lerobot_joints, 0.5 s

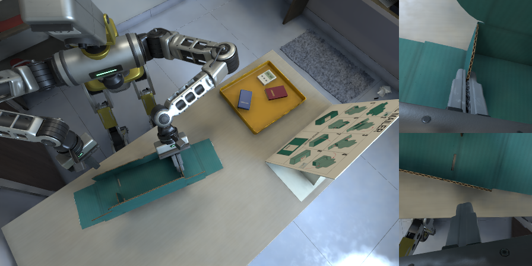R joints 140 40 -123 116 -65 66 38, 412 -136 77, 24 12 -96, 44 -90 0, 0. L joints 114 38 -109 116 -118 71 86, 520 129 44, 68 1 -73, 2 -100 0, 2. Torso joints 237. Base. Camera 715 84 854, -33 19 -92, 38 92 5
{"right_j1.pos": 139.8, "right_j2.pos": 40.2, "right_j3.pos": -123.0, "right_j4.pos": 116.1, "right_j5.pos": -65.3, "right_j6.pos": 66.2, "right_j7.pos": 38.0, "right_grip.pos": 0, "left_j1.pos": 114.2, "left_j2.pos": 38.3, "left_j3.pos": -108.8, "left_j4.pos": 115.7, "left_j5.pos": -118.0, "left_j6.pos": 71.2, "left_j7.pos": 85.8, "left_grip.pos": 2, "t1.pos": 236.7, "forward.pos": 0.0, "left.pos": 0.0, "turn_left.pos": 0.0}

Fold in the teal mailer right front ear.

{"right_j1.pos": 130.0, "right_j2.pos": 32.5, "right_j3.pos": -122.2, "right_j4.pos": 100.3, "right_j5.pos": -66.3, "right_j6.pos": 64.9, "right_j7.pos": 31.2, "right_grip.pos": 0, "left_j1.pos": 114.2, "left_j2.pos": 38.3, "left_j3.pos": -108.8, "left_j4.pos": 115.7, "left_j5.pos": -118.0, "left_j6.pos": 71.2, "left_j7.pos": 85.8, "left_grip.pos": 0, "t1.pos": 236.7, "forward.pos": 0.0, "left.pos": 0.0, "turn_left.pos": 0.0}
